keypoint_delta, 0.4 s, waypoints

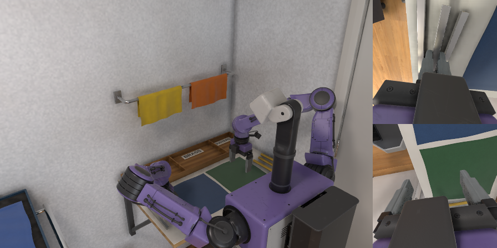R 224 839 1229, 0 100 0, -57 0 82, 94. L -132 967 1077, 0 100 0, 86 0 51, 12. Base. Camera 1001, -1 45 89, 100 3 0

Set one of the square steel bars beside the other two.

R500500500 L500511499490500495510500506 B500500500
